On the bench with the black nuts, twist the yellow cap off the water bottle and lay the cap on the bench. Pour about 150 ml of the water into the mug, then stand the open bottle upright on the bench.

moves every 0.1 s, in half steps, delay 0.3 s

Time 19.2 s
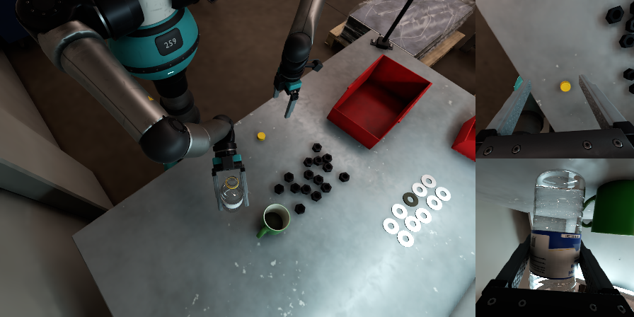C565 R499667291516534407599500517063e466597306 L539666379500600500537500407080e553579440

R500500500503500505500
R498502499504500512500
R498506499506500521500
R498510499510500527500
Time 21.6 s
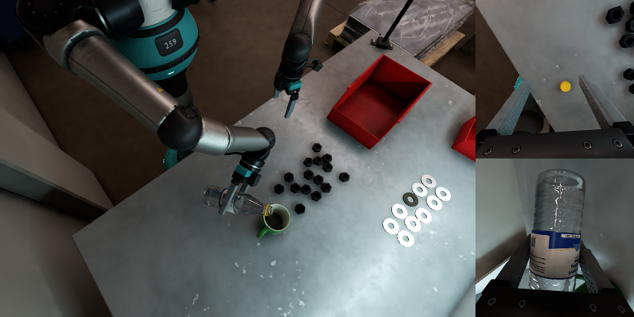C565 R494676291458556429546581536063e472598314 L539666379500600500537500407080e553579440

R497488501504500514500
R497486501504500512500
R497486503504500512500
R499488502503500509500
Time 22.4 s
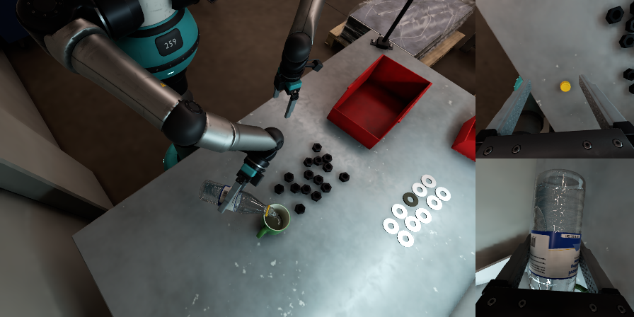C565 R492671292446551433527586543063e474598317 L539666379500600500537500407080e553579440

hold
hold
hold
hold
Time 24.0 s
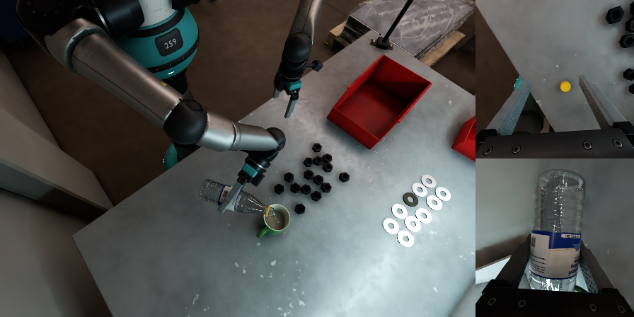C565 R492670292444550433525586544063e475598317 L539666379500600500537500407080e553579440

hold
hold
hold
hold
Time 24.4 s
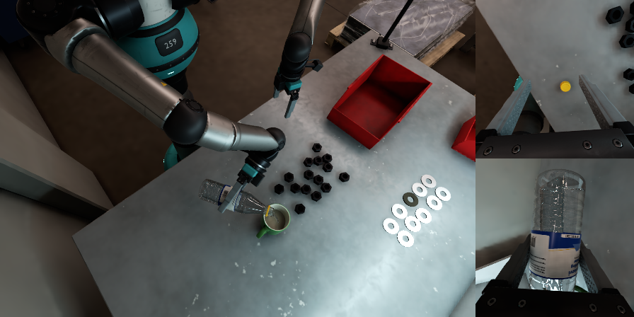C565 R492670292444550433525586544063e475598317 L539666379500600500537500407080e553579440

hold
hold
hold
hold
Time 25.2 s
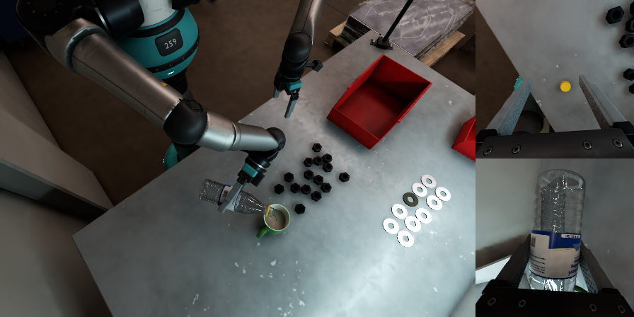C565 R492670292444550433525586544063e475598317 L539666379500600500537500407080e553579440

hold
R500500500499500497500
R502508501496500488500
R504518499492500479500
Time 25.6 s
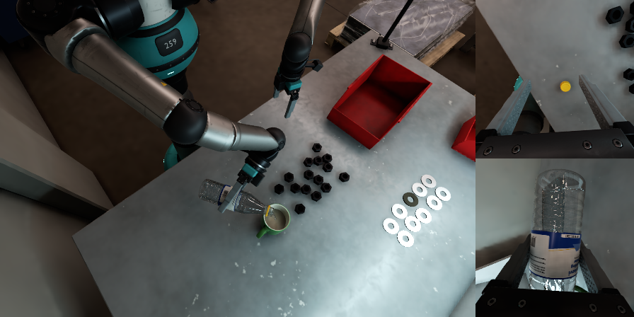C565 R492670292444550433525586544063e475598317 L539666379500600500537500407080e553579440

R507526498490500472500
R509526497490500467500
R509512497490500467500e484498478
R507498498488500466500
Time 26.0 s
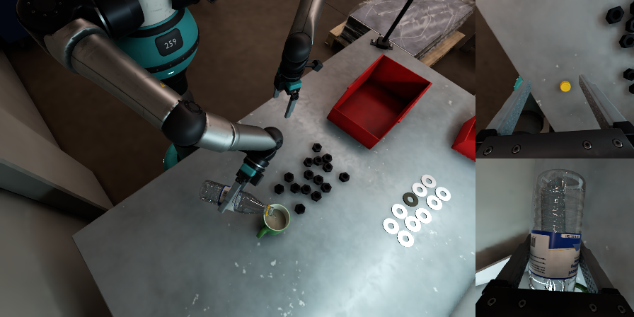C565 R493672292449552432532586541063e474598316 L539666379500600500537500407080e553579440

R506492500489500465500
R504492499488500466500
R505492497490500467500
R505492497490500467500
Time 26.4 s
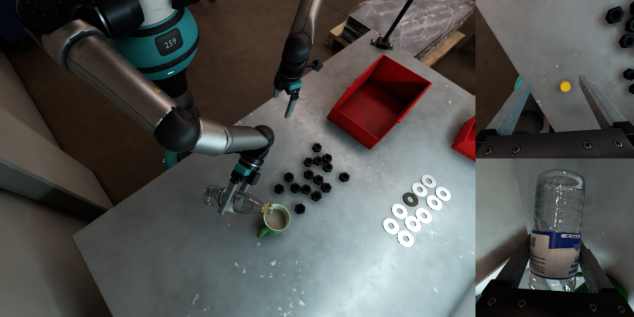C565 R494675291462557427552578533063e471597312 L539665379500600500537500407080e553579440

R505492497488500466500
R506494500488500466500
R506492500488500466500
R504492499488500466500
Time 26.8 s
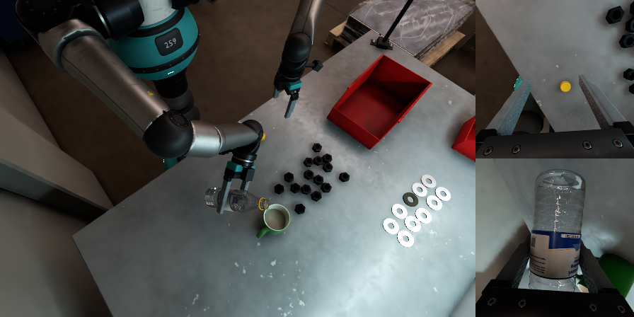C565 R496674291479558421573563526063e468594307 L539666379500600500537500407080e553579440

R504492499488500466500
R504494499488500466500
R504494499488500466500
R504496499488498466500
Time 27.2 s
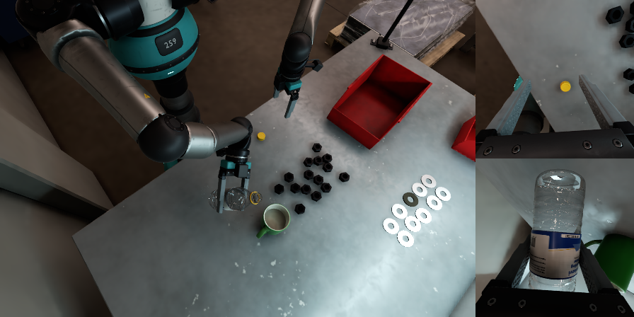C565 R497672290491554416585547521063e466594305 L539666379500600500537500407080e553579440

R504496499488498466500
R504498499488500466500
R504502499490500467500
R504506499490500472500
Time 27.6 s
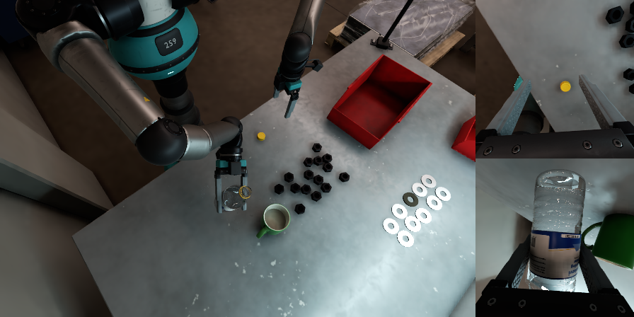C565 R498671290504546411595526518063e465596305 L539666379500600500537500407080e553579440

R503514499494500481500
R500520500
R500514500
hold
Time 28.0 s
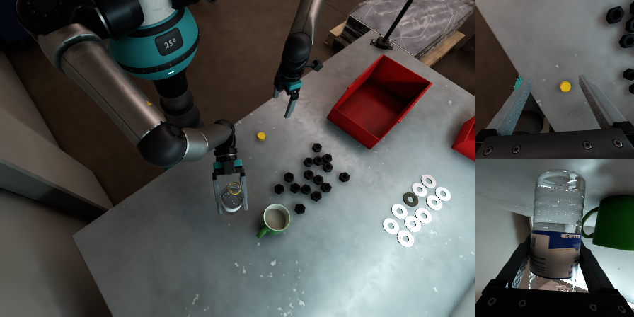C565 R499672290514536408598504517063e464601306 L539666379500600500537500407080e553579440

hold
hold
R499500502501500498500
hold
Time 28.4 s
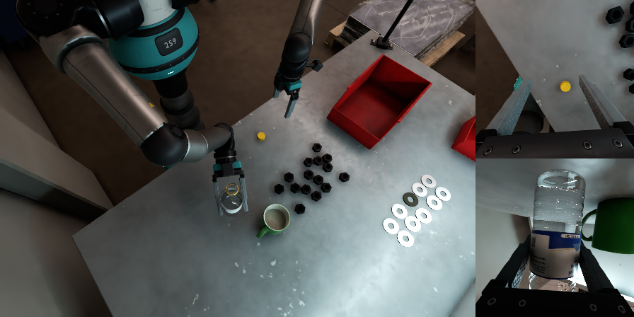C565 R499675290515534407599501517063e464604308 L539666379500600500537500407080e553579440

hold
hold
R500502500
R500508500
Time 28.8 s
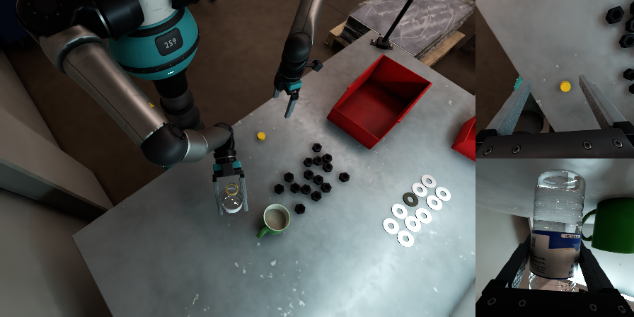C565 R499675290516534407599500517063e464604308 L539666379500600500537500407080e553579440

R500512500
R500510500
R499498502
hold
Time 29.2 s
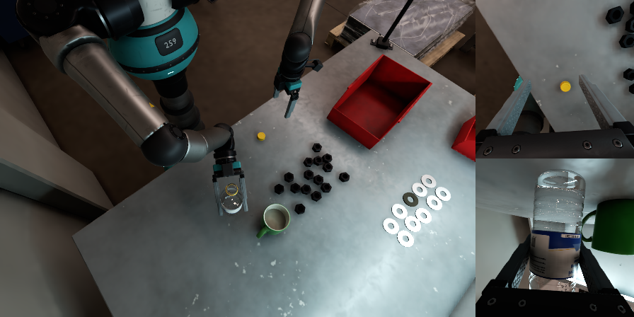C565 R499676290516534407599500517063e464605308 L539666379500600500537500407080e553579440

R500498500
hold
hold
hold
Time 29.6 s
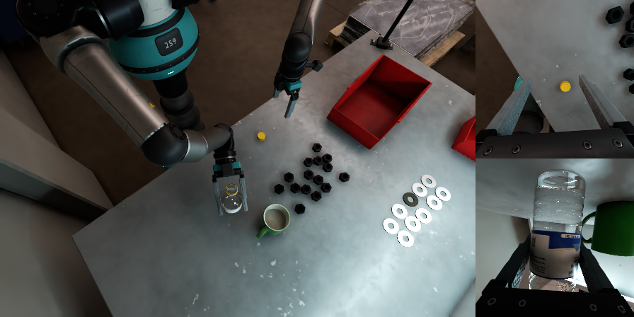C565 R499676290516535407599500517063e464605308 L539666379500600500537500407080e553579440

R500500500500500500517
hold
hold
hold
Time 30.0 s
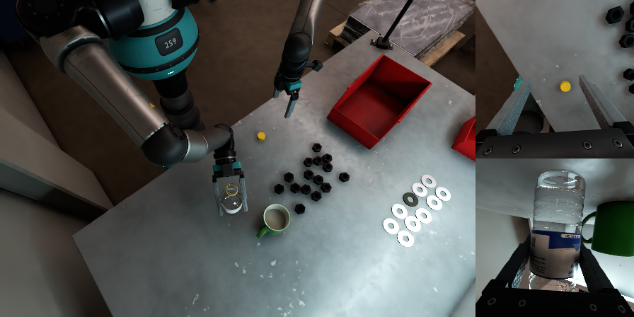C565 R499676290516534407599500517063e464605308 L539666379500600500537500407080e553579440

R499500502
R499498510504500501500
R496498524508500503500
R491496546514500503500
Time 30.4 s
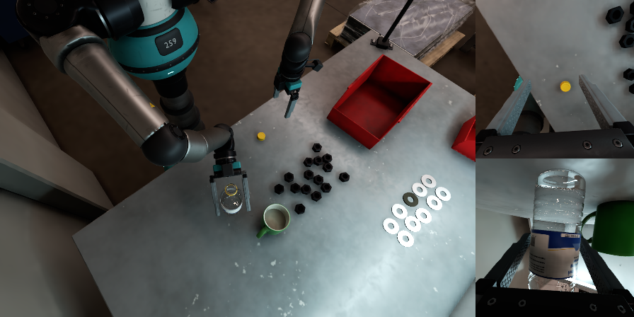C565 R499676290516534407599500517080e464605308 L539666379500600500537500407080e553579440

R489490566520500503500e514480503
R485482577524500504500e523466506
R486474582528500505500e528458509
R486468573527500507500e519458500
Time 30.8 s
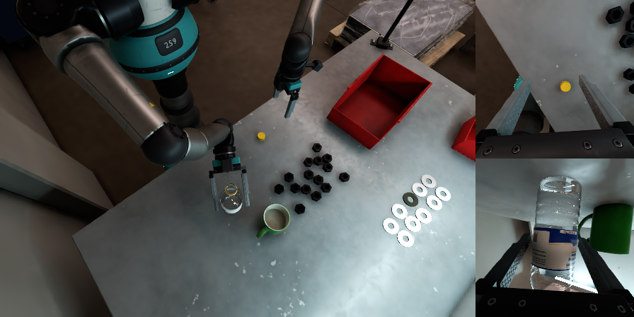C565 R498676295515540410599500517080e464604308 L539666379500600500537500407080e553579440

R491464560523500506500e515458499
R493472540518502504500e511466499
R496484526510502501500e511474504
R496494511
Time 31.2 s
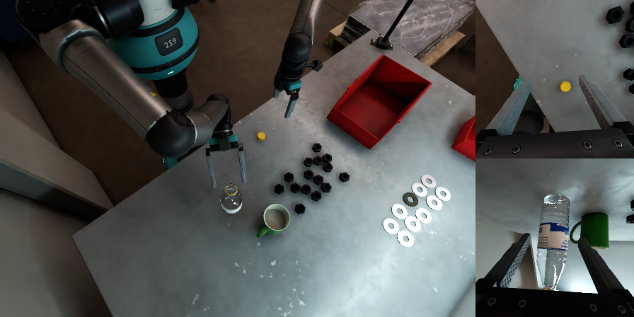C565 R495670312514557419598500518080e469596309 L539666379500600500537500407080e553579440

hold
hold
hold
hold
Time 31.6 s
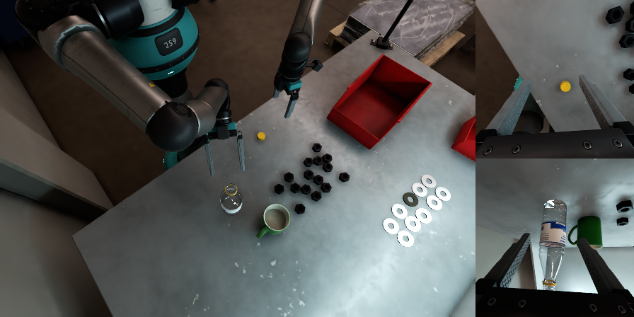C565 R494666318513564424599500517080e471590309 L539666379500600500537500407080e553579440

hold
hold
hold
hold
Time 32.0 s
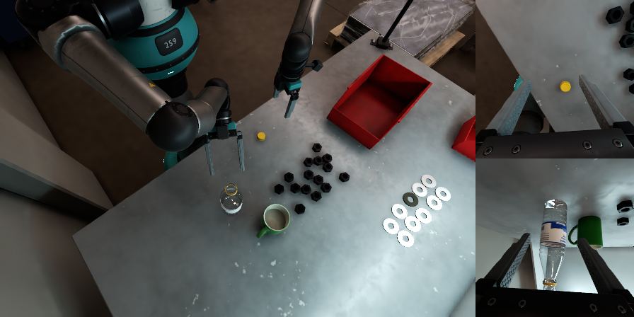C565 R494666318513564424599500517080e471590309 L539666379500600500537500407080e553579440

hold
hold
hold
hold
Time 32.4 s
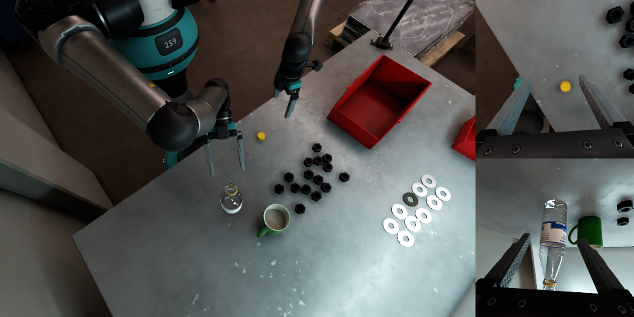C565 R494666318513564424599500517080e471590309 L539666379500600500537500407080e553579440

hold
hold
hold
hold
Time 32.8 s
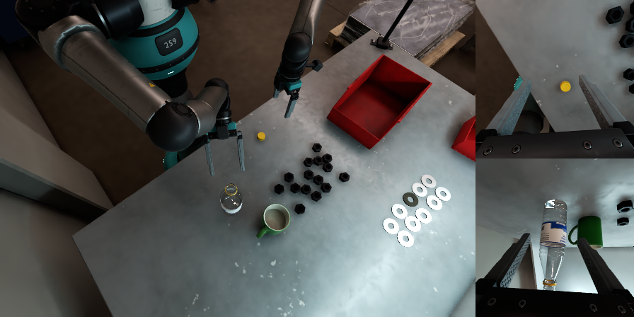C565 R494666318513564424599500517080e471590309 L539666379500600500537500407080e553579440

hold
hold
hold
hold
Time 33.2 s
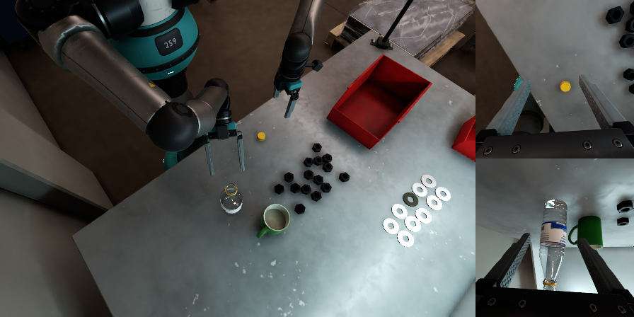C565 R494666318513564424599500517080e471590309 L539666379500600500537500407080e553579440

done
